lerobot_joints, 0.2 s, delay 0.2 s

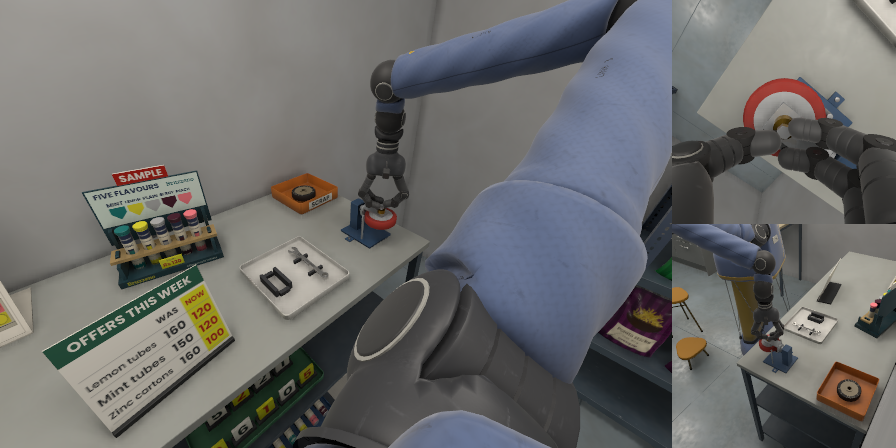R joints 35 125 -50 113 -70 21 76, 324 -827 130, -1 0 -100, 96 29 -1, 1, tips 0 -14 160, 15 13 161, -15 5 158. Torso joints 596. Base. Head -62 34. Camera 92 -88 580, 39 -73 -56, -88 -47 0
{"j1.pos": 34.7, "j2.pos": 124.7, "j3.pos": -49.9, "j4.pos": 112.6, "j5.pos": -70.2, "j6.pos": 21.4, "j7.pos": 75.9, "grip.pos": 1, "thumb_x.pos": 0.0, "thumb_y.pos": -14.5, "thumb_z.pos": 159.7, "index_x.pos": 15.2, "index_y.pos": 13.2, "index_z.pos": 160.9, "middle_x.pos": -15.2, "middle_y.pos": 5.4, "middle_z.pos": 157.5, "t1.pos": 595.7, "forward.pos": 0.0, "left.pos": 0.0, "turn_left.pos": 0.0, "pan.pos": -62.1, "tilt.pos": 33.9}

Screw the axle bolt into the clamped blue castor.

{"j1.pos": 39.1, "j2.pos": 123.3, "j3.pos": -51.1, "j4.pos": 112.9, "j5.pos": -73.6, "j6.pos": 19.7, "j7.pos": 120.1, "grip.pos": 0, "thumb_x.pos": 0.0, "thumb_y.pos": -8.3, "thumb_z.pos": 155.8, "index_x.pos": 15.2, "index_y.pos": 6.7, "index_z.pos": 157.5, "middle_x.pos": -15.2, "middle_y.pos": 5.1, "middle_z.pos": 157.4, "t1.pos": 595.5, "forward.pos": 0.0, "left.pos": 0.0, "turn_left.pos": 0.0, "pan.pos": -62.0, "tilt.pos": 33.9}
